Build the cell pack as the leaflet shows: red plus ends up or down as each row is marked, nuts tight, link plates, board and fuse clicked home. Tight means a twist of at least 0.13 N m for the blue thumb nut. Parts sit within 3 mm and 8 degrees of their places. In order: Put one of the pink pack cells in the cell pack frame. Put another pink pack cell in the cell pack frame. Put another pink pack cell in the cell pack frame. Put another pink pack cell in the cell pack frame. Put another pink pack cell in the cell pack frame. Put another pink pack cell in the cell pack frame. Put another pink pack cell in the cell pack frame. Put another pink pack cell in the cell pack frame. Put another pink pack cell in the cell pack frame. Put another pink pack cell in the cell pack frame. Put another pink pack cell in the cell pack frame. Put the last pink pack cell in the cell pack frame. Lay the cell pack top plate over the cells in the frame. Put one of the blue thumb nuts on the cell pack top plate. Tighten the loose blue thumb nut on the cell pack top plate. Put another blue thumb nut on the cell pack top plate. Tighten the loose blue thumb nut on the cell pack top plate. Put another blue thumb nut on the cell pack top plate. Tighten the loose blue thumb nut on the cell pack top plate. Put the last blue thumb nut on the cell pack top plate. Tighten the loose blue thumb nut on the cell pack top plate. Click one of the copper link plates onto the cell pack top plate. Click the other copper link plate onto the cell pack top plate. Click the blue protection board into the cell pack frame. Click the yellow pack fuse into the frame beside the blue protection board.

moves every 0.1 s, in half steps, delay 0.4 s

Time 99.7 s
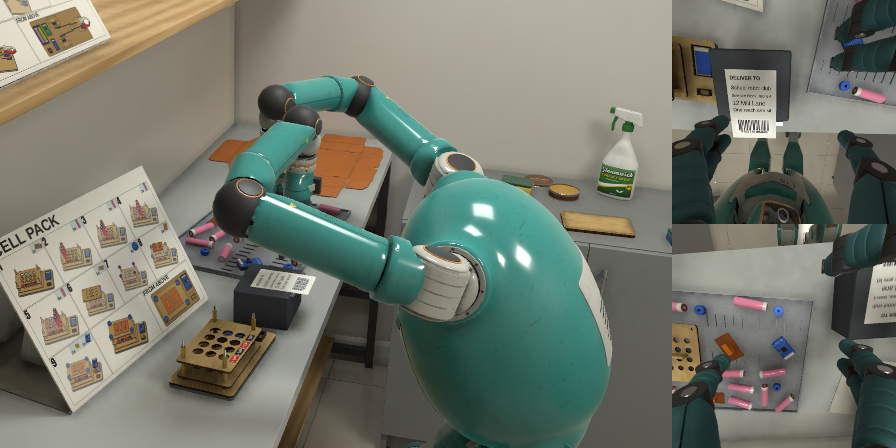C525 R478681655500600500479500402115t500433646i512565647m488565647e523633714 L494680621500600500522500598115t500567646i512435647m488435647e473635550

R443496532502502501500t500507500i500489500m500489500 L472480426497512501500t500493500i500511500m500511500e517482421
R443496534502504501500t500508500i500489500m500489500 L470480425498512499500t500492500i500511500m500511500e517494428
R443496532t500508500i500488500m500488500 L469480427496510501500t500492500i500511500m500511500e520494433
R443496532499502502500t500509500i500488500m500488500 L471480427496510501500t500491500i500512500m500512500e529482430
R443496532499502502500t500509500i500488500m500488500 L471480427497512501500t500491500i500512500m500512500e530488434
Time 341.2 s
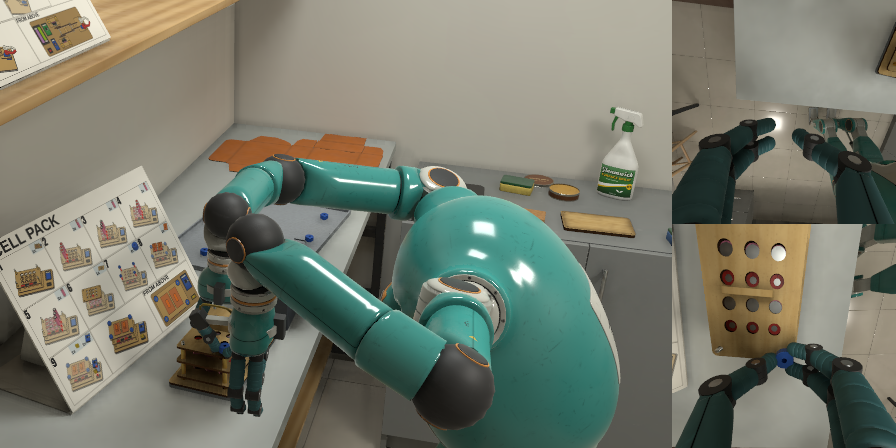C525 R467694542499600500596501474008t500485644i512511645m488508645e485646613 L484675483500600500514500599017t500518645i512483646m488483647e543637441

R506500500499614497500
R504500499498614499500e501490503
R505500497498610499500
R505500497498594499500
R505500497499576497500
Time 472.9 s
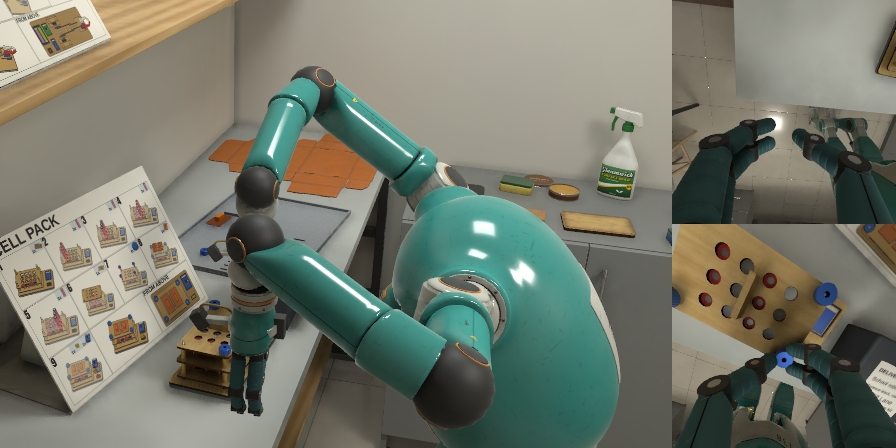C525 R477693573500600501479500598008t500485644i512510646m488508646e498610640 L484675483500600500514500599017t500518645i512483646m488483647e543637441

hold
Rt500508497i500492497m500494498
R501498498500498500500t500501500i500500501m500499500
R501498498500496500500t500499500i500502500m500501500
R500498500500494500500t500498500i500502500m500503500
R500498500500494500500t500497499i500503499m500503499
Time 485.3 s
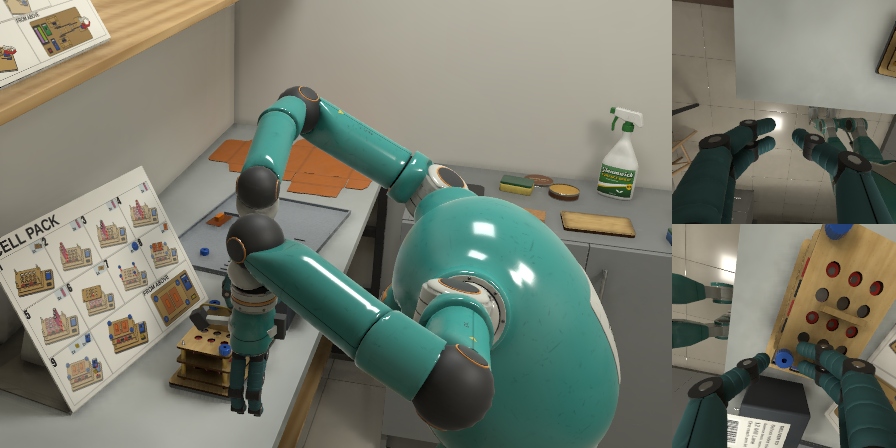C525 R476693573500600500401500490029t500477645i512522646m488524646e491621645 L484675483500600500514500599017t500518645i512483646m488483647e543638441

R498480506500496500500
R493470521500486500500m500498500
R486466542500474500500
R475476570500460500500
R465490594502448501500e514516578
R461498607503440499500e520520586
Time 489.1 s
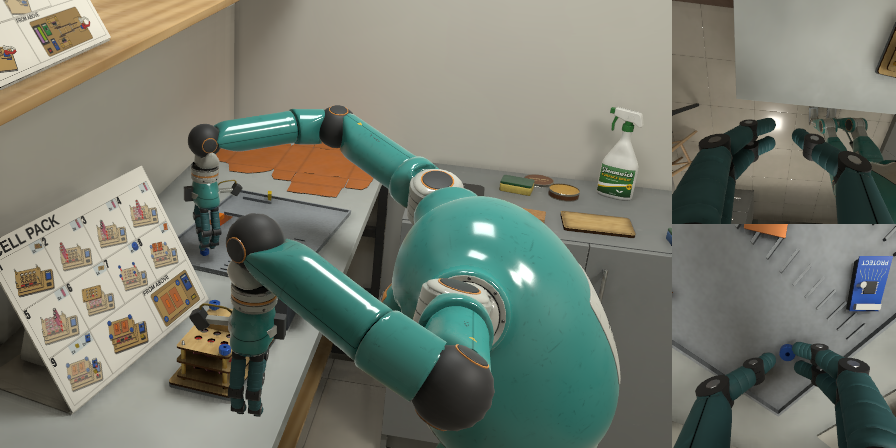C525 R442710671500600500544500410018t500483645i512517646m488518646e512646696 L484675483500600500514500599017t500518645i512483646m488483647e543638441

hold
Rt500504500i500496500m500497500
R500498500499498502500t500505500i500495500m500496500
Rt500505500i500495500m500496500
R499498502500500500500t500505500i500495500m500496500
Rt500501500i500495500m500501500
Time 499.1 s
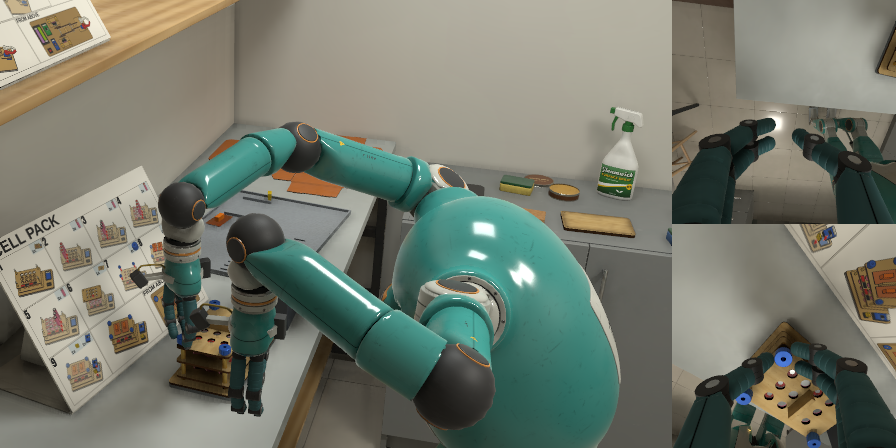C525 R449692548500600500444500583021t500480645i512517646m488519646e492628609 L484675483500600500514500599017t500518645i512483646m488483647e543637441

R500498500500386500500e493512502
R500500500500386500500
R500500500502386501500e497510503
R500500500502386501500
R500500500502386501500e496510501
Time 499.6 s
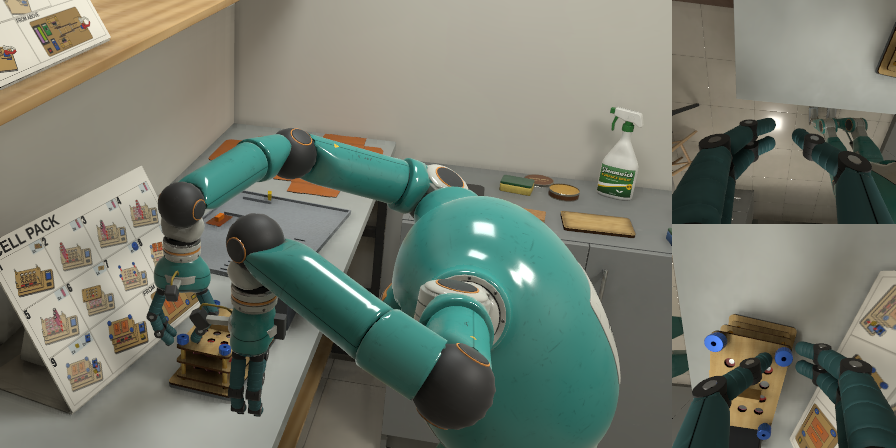C525 R449692548500600500400500491025t500478645i512521647m488520647e490632611 L484675483500600500514500599017t500518645i512483646m488483647e543637441

R500500500502386501500
R500500500500386500500e497504501
R500502500500386500500
R500498500502386501500
R500500500502386501500
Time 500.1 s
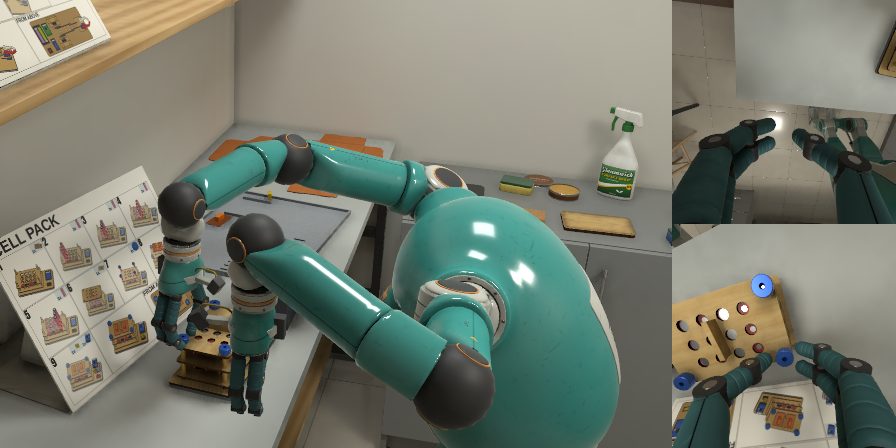C525 R449692548500600500460500408025t500478645i512521647m488520647e488635611 L484675483500600500514500599017t500518645i512483646m488483647e543637441

R500502500502386501500e497508501
R500500500502386501500
R500500500502386501500
R500502500500386500500e497506501
R500498500500386500500
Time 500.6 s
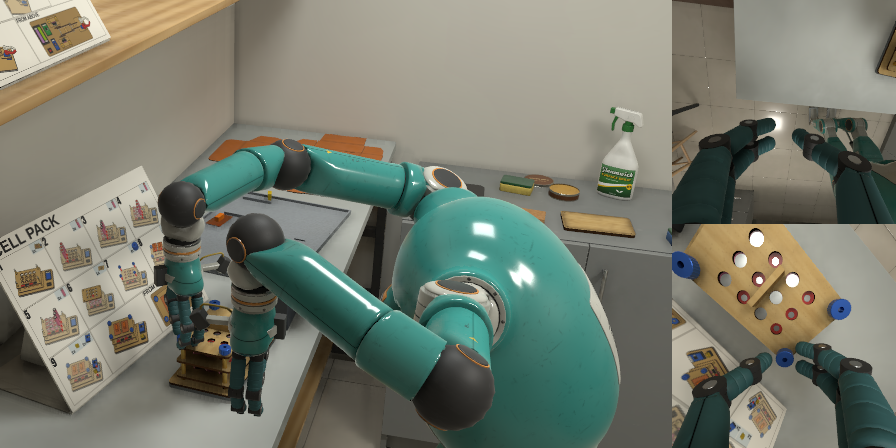C525 R449693548500600500561500421025t500478645i512521647m488520647e487638612 L484675483500600500514500599017t500518645i512483646m488483647e543638441

R500498500502386501500
R500500500502386501500e499508497
R500502500500394500500
R500500500499434502500
R500500500499476502500
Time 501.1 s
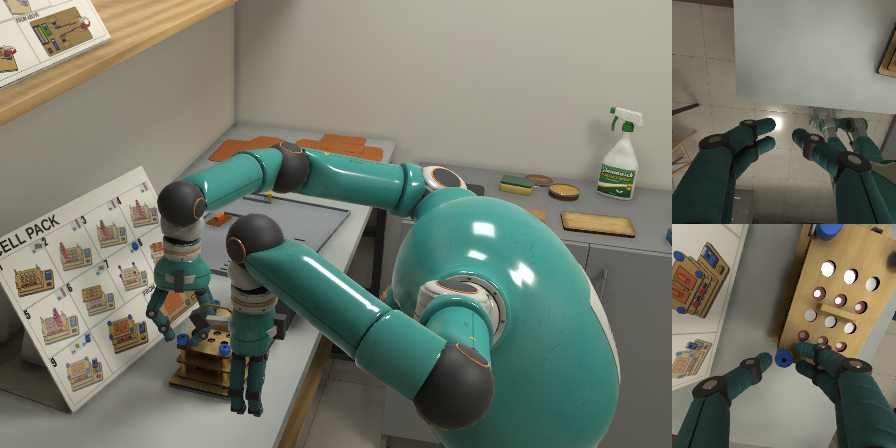C525 R449692548500600500599500516025t500478645i512521647m488520647e487640612 L484675483500600500514500599017t500518645i512483646m488483647e543637441

hold
hold
R500502500501504498500t500504500i500495500m500495500
R500502500501506498500t500505500i500494500m500494500
R501502498500506500500t500505500
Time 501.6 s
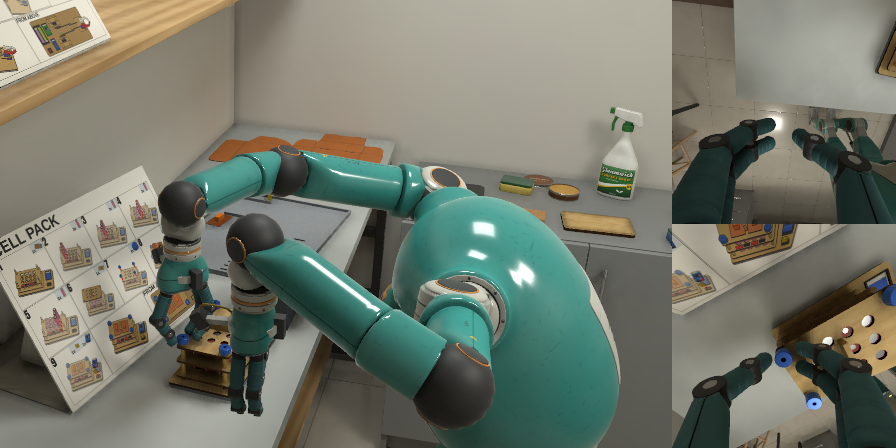C525 R449692548500600499571501570025t500478645i512521647m488520647e486642613 L484675483500600500514500599017t500518645i512483646m488483647e543637441

R501502498500508500500t500502500i500494500m500494500
R500502500500516500500t500499500i500494500m500494500
R500502500500530500500t500499500i500494500m500494500
R500500500500564500500i500494500m500499500e502490501
R500500500500596500500t500505498i500497498m500497498
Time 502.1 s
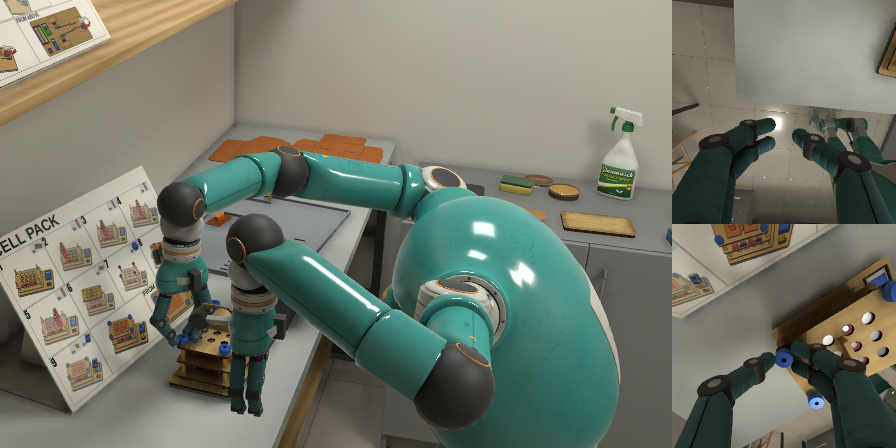C525 R449693548500600500574500567016t500482646i512515647m488515647e486642612 L484675483500600500514500599017t500518645i512483646m488483647e543637441

R500500500498612499500t500509497i500495497m500494497
R499502497498616499500t500513495i500493495m500489495e503492499 Le499500502
R499500497498616499500i500492497
R501498498498616499500i500492497
R501498498498616499500e504486499
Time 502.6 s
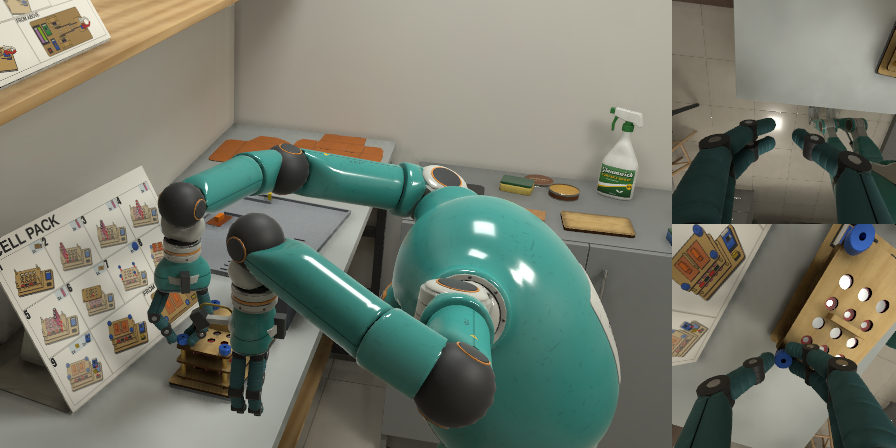C525 R449693548500600500599500516012t500482645i512509647m488512647e487641612 L484675483500600500514500599017t500518645i512483646m488483647e543637441

R498500499498616499500
R498498499498616499500i500493497
R498498499500616500500e504492495
R498500499500616500500
R498500499498618499500e506484496
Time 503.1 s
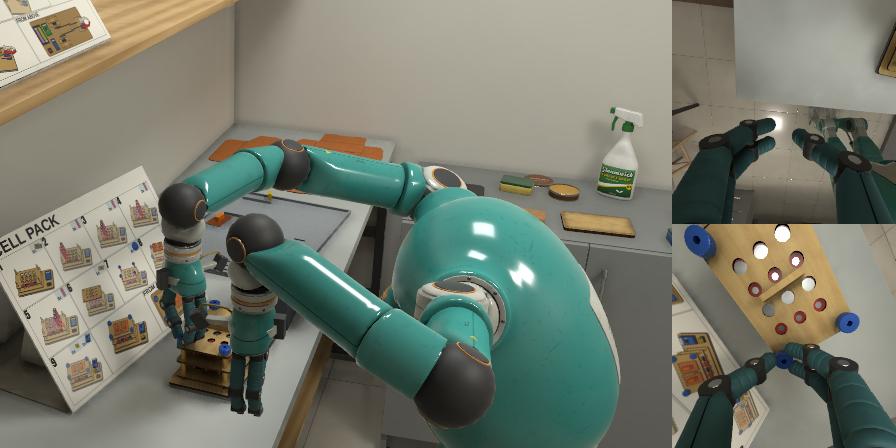C525 R449693548500600500560500420009t500484645i512509646m488512647e487638612 L484675483500600500514500599017t500518645i512483646m488483647e543637441

R497500501498616499500
R497498501498616499500
R499500502498616499500e504486499
R499500502498616499500
R499500502500616500500
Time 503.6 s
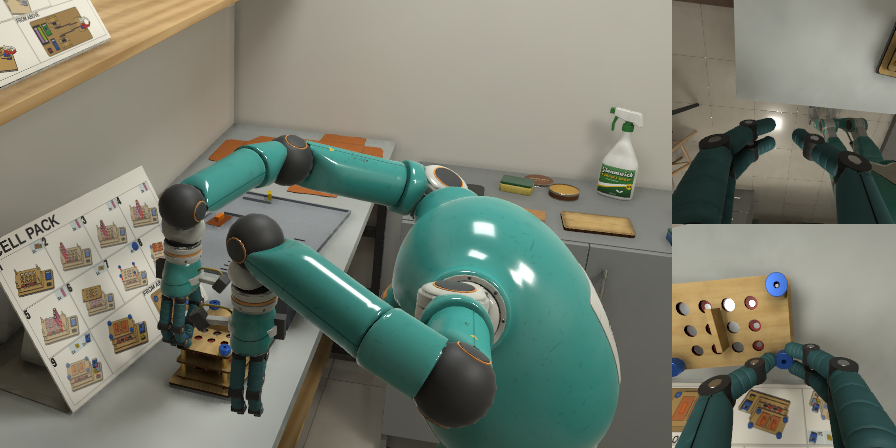C525 R449693548500600500458500409009t500484645i512509646m488512647e488636611 L484675483500600500514500599017t500518645i512483646m488483647e543637441

R499500502500616500500e506488494
R499500502498616499500
R501500503498618499500
R501500503499618497500e508484494
R501500503501616498500
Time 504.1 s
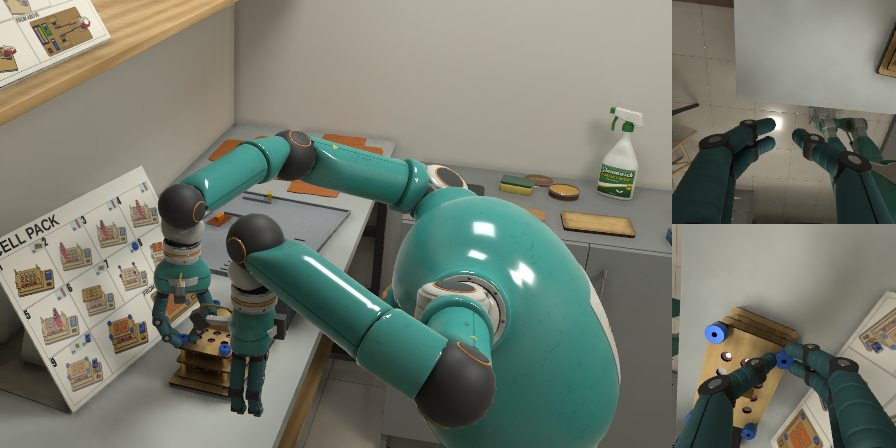C525 R449693547500600500400500495009t500484645i512509646m488512647e489633611 L484675482500600500514500599017t500518645i512483646m488483647e543637441

R501500503500614500500
R501500503500616500500
R504500501498616499500e509482492
R504500501500608500500
R502500501501568498500
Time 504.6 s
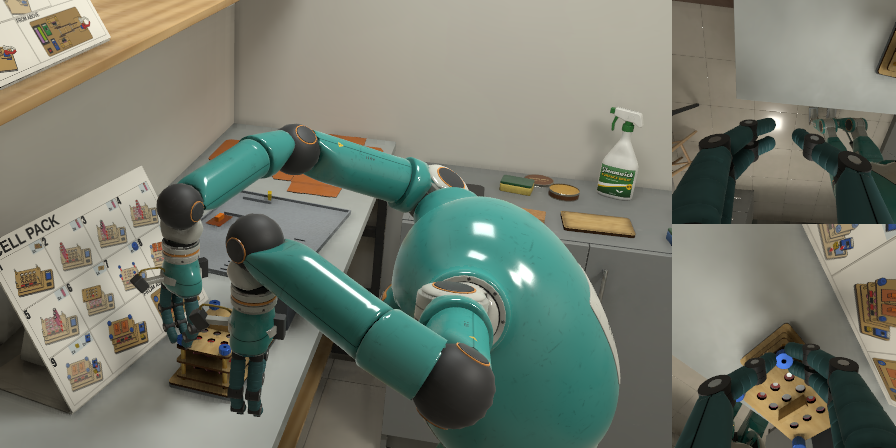C525 R449693548500600500450500586009t500484645i512509646m488511647e491629609 L484675482500600500514500599017t500518645i512483646m488483647e543637441

R502500501501524498500
hold
Rt500508498i500497499m500493498
Rt500506498m500494498
R502500501500496500500t500502499i500499499m500498499
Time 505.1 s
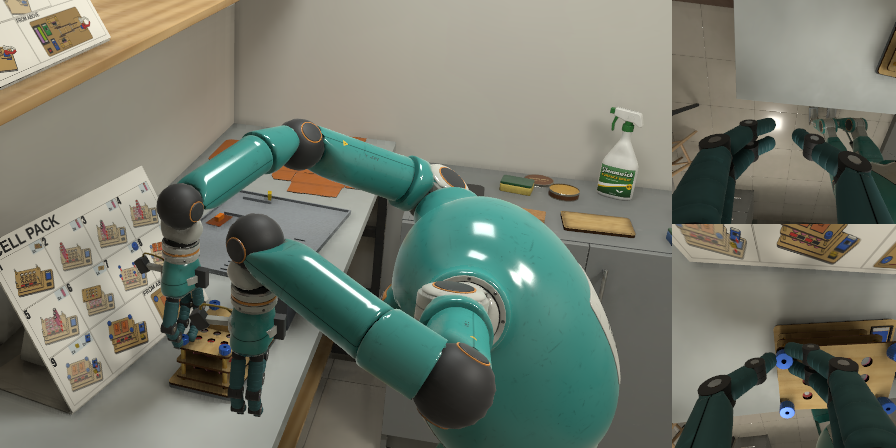C525 R449693548500600500531500595009t500484645i512509646m488511647e493626608 L484675483500600500514500599017t500518645i512483646m488483647e543637441

R502500501500494500500t500500499i500501500m500501500
R503498499500486500500t500498500i500502500m500502500
R503498499500472500500t500497500i500503500m500504500
R502498501500436500500t500496500i500504500m500505500
R500498500500402500500t500495500i500510500m500507500e494510506
R500500500500386500500t500498500i500509500
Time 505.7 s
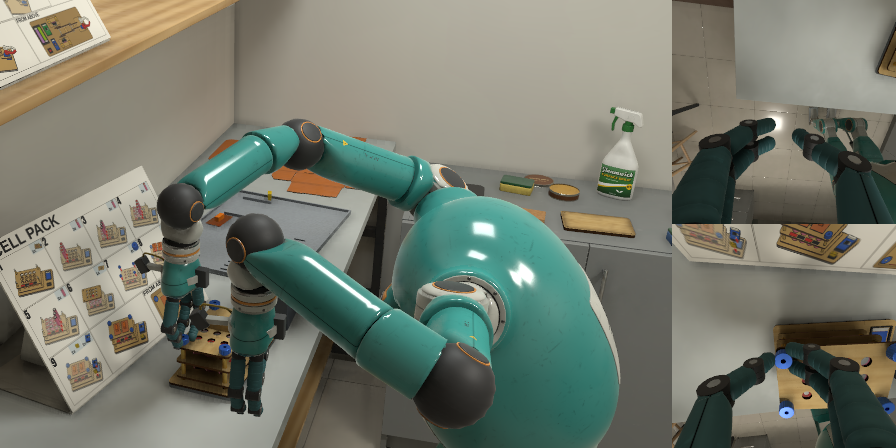C525 R449693548500600500528500596012t500482645i512510646m488512647e493626608 L484675483500600500514500599017t500518645i512483646m488483647e543637441

R500500500502384501500t500501500i500506500
R500500500502384501500e493512502
R498500499500384500500t500501500
R498500499500384500500
R500500500500384500500e494512506
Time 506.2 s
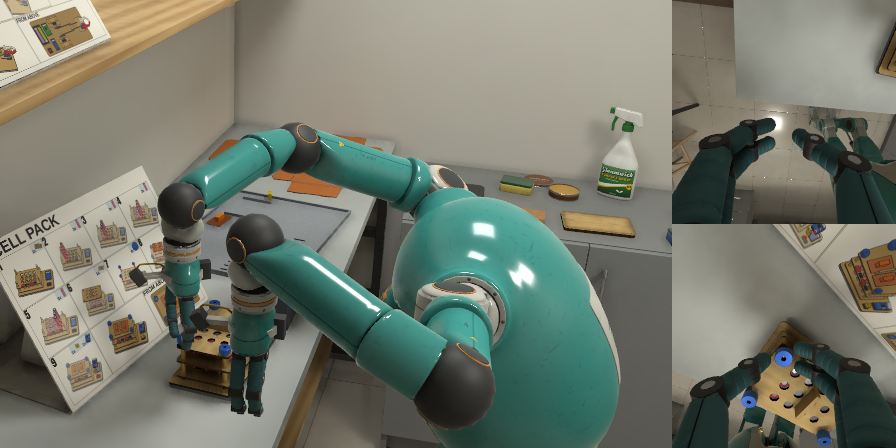C525 R449693548500600500453500588025t500477645i512520646m488519647e492629609 L484675483500600500514500599017t500518645i512483646m488483647e543637441

R500498500502384501500
R500500500502384501500e499506504
R500502500500382500500
R500498500500382500500
R499500502502384501500
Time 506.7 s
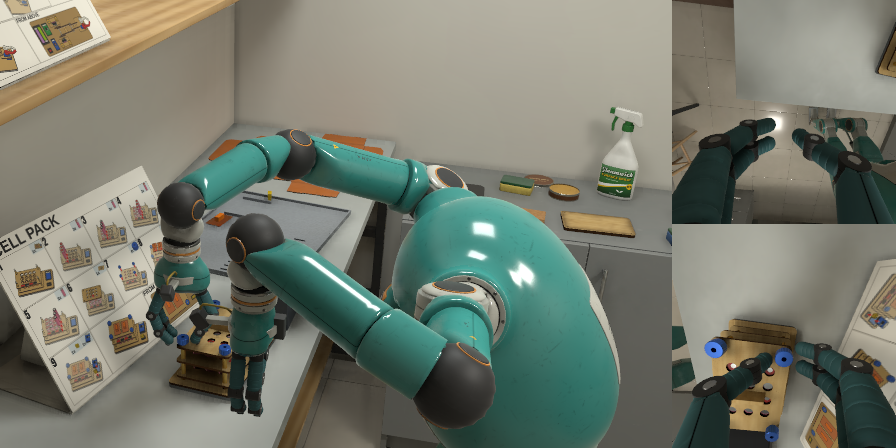C525 R449692548500600500400500500025t500479645i512521646m488520647e490633611 L484675483500600500514500599017t500518645i512483646m488483647e543637441

R500500500502384501500e499508504
R501500498502384501500
R501500498500382500500
R500502500500384500500e497508503
R499500502502384501500
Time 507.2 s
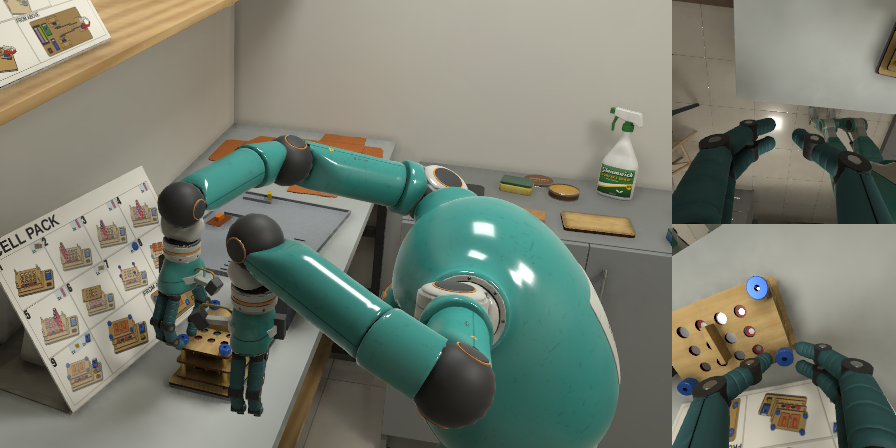C525 R449693548500600500454500411025t500479645i512521646m488520647e488636612 L484675483500600500514500599017t500518645i512483646m488483647e543637441

R499498502501384503500
R500500500502384501500e499506502
R498500499502384501500
R501500498502382501500
R500502500500384500500e497506501
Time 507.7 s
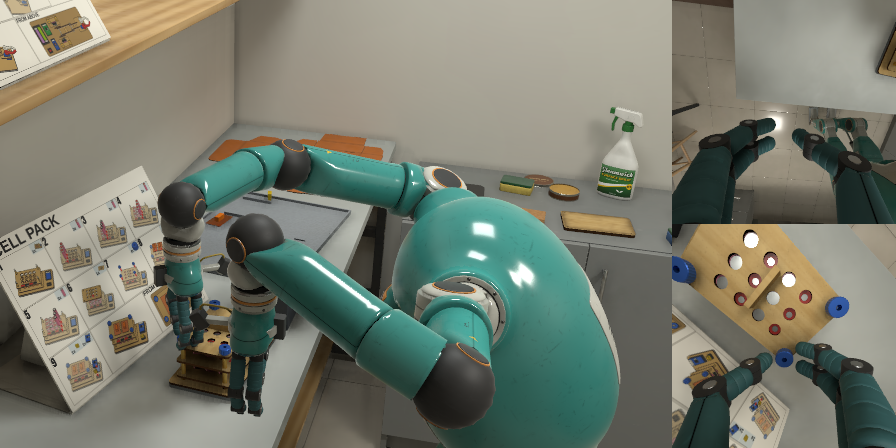C525 R449693548500600500558500419025t500479645i512521646m488520647e487638612 L484675483500600500514500599017t500518645i512483646m488483647e543637441

R500500500500384500500
R500498500502384501500
R500502500502392501500
R500500500500432500500
R500500500500474500500
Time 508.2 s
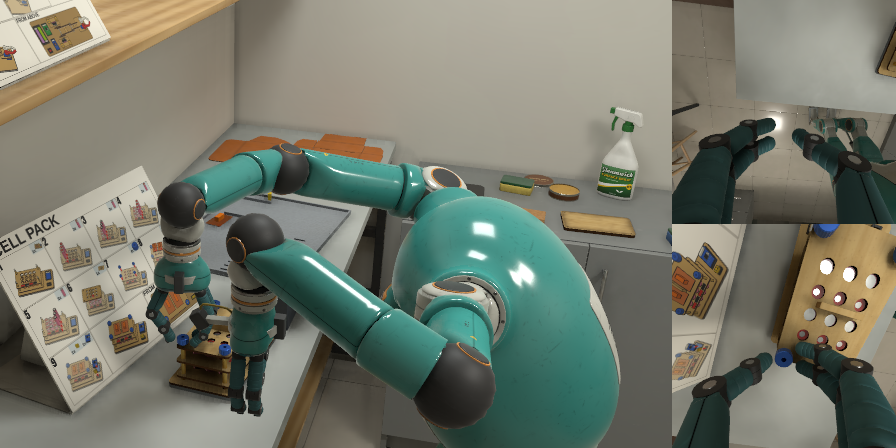C525 R449693548500600500599500514025t500479645i512521646m488520647e487640612 L484675483500600500514500599017t500518645i512483646m488483647e543637441

hold
hold
R501502498500504500500t500504500i500497500m500495500
R501502498499506502500i500496500m500494500e499492502
R500502500499506502500t500504500i500496500
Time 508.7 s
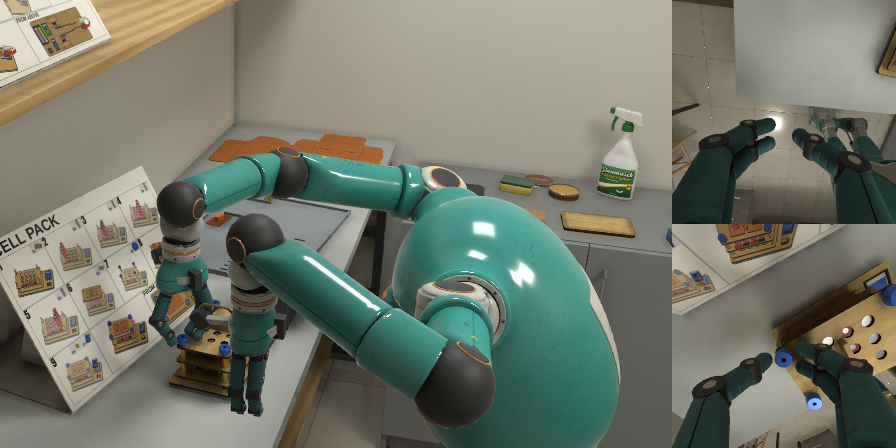C525 R449693548501600500571500570025t500479645i512521646m488520647e486642612 L484675483500600500514500599017t500518645i512483646m488483647e543637441

R499500502500508500500t500504500i500496500m500494499
R500500500501516498500t500502500i500496500m500494499
R500500500500530500500t500499500i500496500m500495500
R500500500500564500500t500499500i500496500m500501500
R499500502498596499500i500496500m500501500e499494502
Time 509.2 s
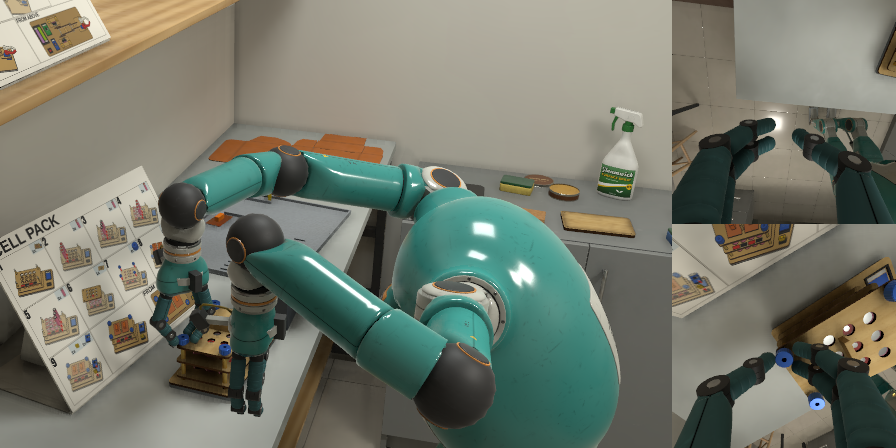C525 R449693548500600500574500567017t500482645i512517646m488515647e486642612 L484675483500600500514500599017t500518645i512483646m488483647e543637441

R500502500498612499500i500496501
R500500500498616499500t500503499i500499500m500497499e503490499 Le499498502
R501502498498616499500t500508497i500497498m500493498
R500500500498616499500t500512495i500494496m500490496
R500500500498616499500i500493496e501490496
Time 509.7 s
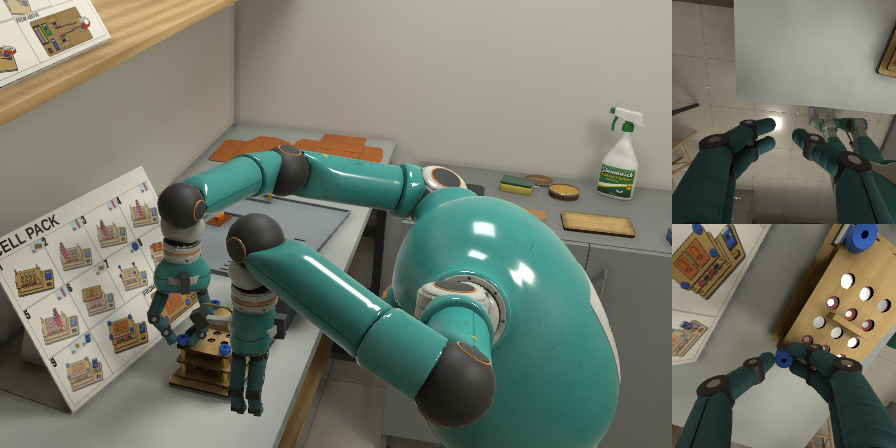C525 R449693548500600500599500516014t500482646i512512646m488513647e486641612 L484675483500600500514500599017t500518645i512483646m488483647e543637441

R501498498500616500500t500511496i500493497m500491497
R501498498498616499500m500491497e503488497
R500498500498616499500i500494498
R500498500498616499500e504488499
R500500500498616499500
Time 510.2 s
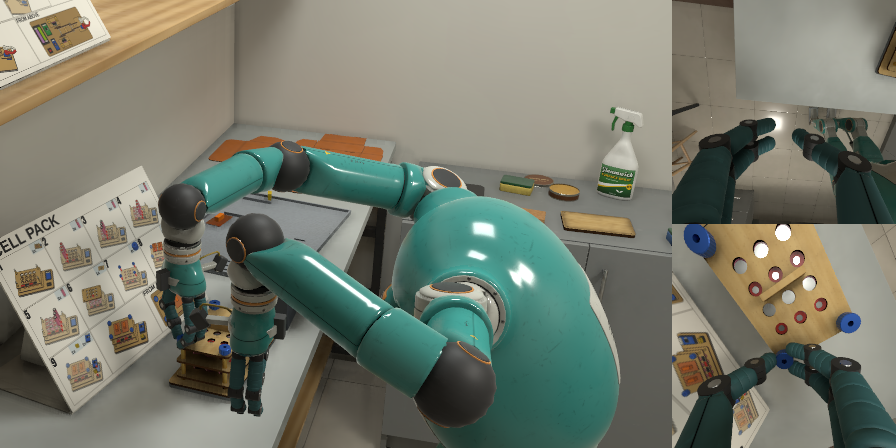C525 R449693548500600500560500420010t500484645i512510645m488511646e487639612 L484675483500600500514500599017t500518645i512483646m488483647e543637441

R500498500498616499500e504486495
R500500500499616497500
R500500500498616499500
R500500500498616499500e505486497
R500500500500616500500
